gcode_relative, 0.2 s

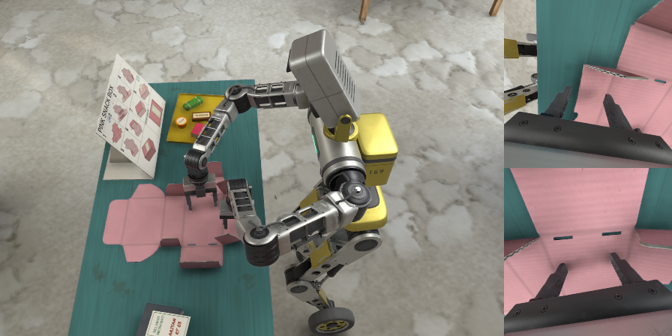R 481 -30 16, -1 19 -98, -100 -7 0, 80. L 369 87 46, 6 0 -100, 100 -7 6, 60. Base. Camera 386 942 1422, -5 -62 -78, -100 10 -1

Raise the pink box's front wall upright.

T1 G91 G1 X0.0 Y0.0 Z0.0 A0.0 B0.0 C0.0 S79.8
T2 G91 G1 X3.0 Y0.4 Z-16.0
